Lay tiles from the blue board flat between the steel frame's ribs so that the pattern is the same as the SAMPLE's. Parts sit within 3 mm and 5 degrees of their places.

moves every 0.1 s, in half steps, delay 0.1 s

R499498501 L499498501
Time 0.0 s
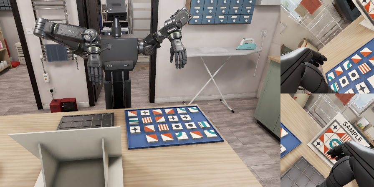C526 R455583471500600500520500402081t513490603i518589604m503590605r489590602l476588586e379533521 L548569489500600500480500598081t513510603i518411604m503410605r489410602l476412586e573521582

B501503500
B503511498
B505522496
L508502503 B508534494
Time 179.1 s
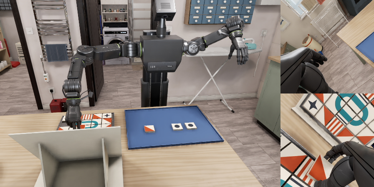C526 R429635442499599513512513402046t513509605i520567606m506567605r492535548l482534544e425570531 L630569504500600500488500599081t513510603i518411604m503410605r489410602l476412586e663540593

R456524502
hold
R493504501
hold
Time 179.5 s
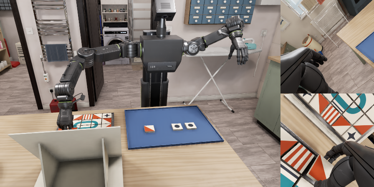C526 R422639442499599513512514402046t513509605i520567606m506567605r492535548l482534544e426573530 L630569504500600500488500599081t513510603i518411604m503410605r489410602l476412586e663540593

hold
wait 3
R504496504
hold
hold
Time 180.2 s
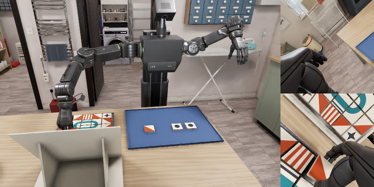C526 R422639442498599513512513402046t513509605i520567606m506567605r492535548l482534544e426573530 L631569504500600500488500599081t513510603i518411604m503410605r489410602l476412586e663540593

R501498501
Rt502513499m499493499r500501499l500501499
hold
hold
R500512503496498501500
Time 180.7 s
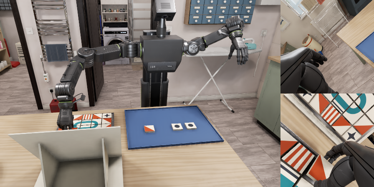C526 R422639441498599513512513402046t513509605i520567606m505567605r492535547l482535543e426573530 L631569504500600500488500599081t513510603i518411604m503410605r489410602l476412586e663540593

R499524501490496501500
R499528501
R499524501493498501500
hold
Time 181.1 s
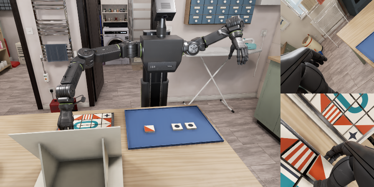C526 R422642441497599510513510401046t514509605i520567606m505567605r492536547l482535543e425574530 L631569504500600500488500599081t513510603i518411604m503410605r489410602l476412586e663540593

hold
Rt499513499m500494499r500501500
hold
hold
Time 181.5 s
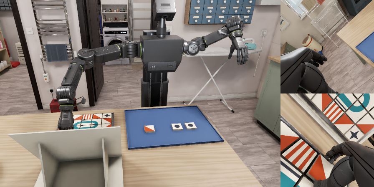C526 R422643441497600509514509401046t513509605i520567606m505567605r492536547l482535543e425575530 L631569504500600500488500599081t513510603i518411604m503410605r489410602l476412586e663540593

R501502501t500506500i500497500m500497500
Rt501500500i500501500m499500500r500499500
Rt500499500m500501500
Rt501498500i500502500m500502500
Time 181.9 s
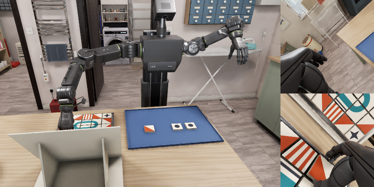C526 R422643441497600509514509401047t513508605i520568606m505568606r492536547l482535543e426575530 L631569504500600500488500599081t513510603i518411604m503410605r489410602l476412586e663540593

R500494503t501498500i500503500m500502500
R503482503500500500500t501497500i500504500m500503500e499484501
R518462504504500499500t500491500i500512500m500509500r500500502l500500502
R542448508506502497500t499493500m500509500r500499503l500499502
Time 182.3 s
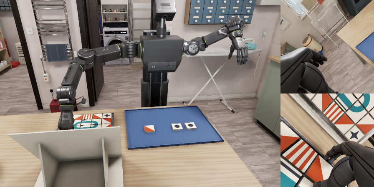C526 R422642441497600509514509401053t514506605i520571606m505571606r492535547l482535543e425573531 L630569504500600500488500599081t513510603i518411604m503410605r489410602l476412586e663540593

R579450517r500499506l500498505
R609460524499502499500i500501499r500499505l500499503
R634474529493502499500
R650484531492502497500r500499502l501500501
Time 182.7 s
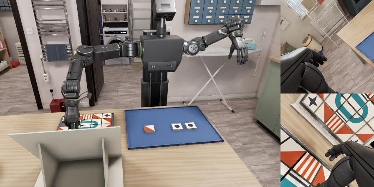C526 R434635443498599510513511401067t513499605i520579605m505579606r492534553l482533547e423569534 L631569504500600500488500599081t513510603i518411604m503410605r489410602l476412586e663540593

R659490533492502497500r500500502l501500503e503486497
R661494533492502497500l501499502e513484482
R663496532492502497500
R661498533492502497500l500500501
